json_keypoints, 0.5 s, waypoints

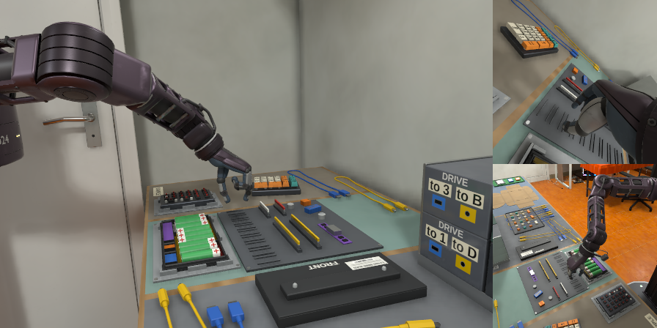R 583 -50 50, 0 0 -100, 100 7 0, 17, tips 12 19 105, 12 60 106, 5 37 62, -8 34 55, -18 33 50. Base. Camera 512 -794 290, 12 97 -22, 99 -14 -5
{"arm": {"points": [583.2, -50.1, 170.0, 564.6, -51.0, 50.1, 601.2, -48.6, 50.0], "thumb": [12.2, 19.0, 104.6], "index": [12.4, 59.6, 105.9], "middle": [5.5, 36.9, 61.9], "ring": [-8.2, 33.7, 55.4], "little": [-17.8, 33.0, 50.1]}, "base": [0.0, 0.0, 0.000]}

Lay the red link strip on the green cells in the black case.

{"arm": {"points": [680.8, -41.0, 161.9, 669.9, -41.2, 41.9, 691.6, -40.7, 41.9], "thumb": [12.8, 27.8, 104.1], "index": [13.4, 49.2, 104.4], "middle": [5.4, 36.9, 62.0], "ring": [-8.2, 33.7, 55.3], "little": [-17.7, 33.1, 49.0]}, "base": [0.0, 0.2, 0.000]}
